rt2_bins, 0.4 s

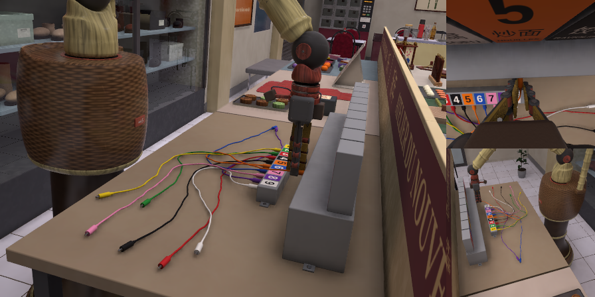R 721 -168 110, 1 0 -100, 0 -100 0, 10. Base. Camera 838 -1136 486, -28 90 -34, 94 32 7

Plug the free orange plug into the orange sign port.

0 128 128 129 128 128 128 204 128 128 128
